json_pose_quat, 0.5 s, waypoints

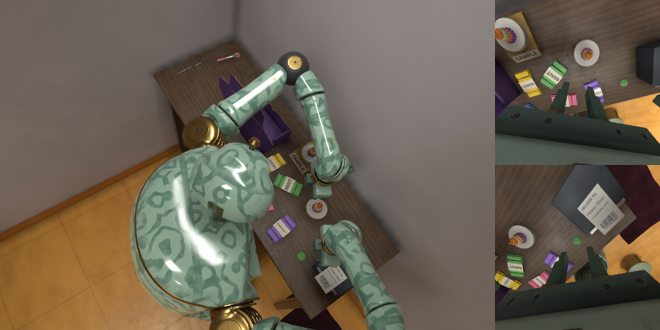R 378 -84 154, 0 0 -100, -24 -97 0, 36. L 404 109 167, 1 0 -100, -17 -99 0, 32. Base. Camera 39 -197 1200, 15 38 -91, 98 -19 8
{"right": {"position": [0.378, -0.084, 0.154], "rotation": [0.002, -0.993, 0.122, -0.001], "gripper": 0.036}, "left": {"position": [0.404, 0.109, 0.167], "rotation": [0.000, 0.997, -0.083, 0.004], "gripper": 0.032}, "base": [0.000, 0.000, 0.000]}

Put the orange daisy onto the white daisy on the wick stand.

{"right": {"position": [0.379, -0.084, 0.154], "rotation": [0.001, -0.992, 0.124, -0.002]}, "left": {"position": [0.372, 0.126, 0.205], "rotation": [-0.001, 0.997, -0.083, 0.002]}}
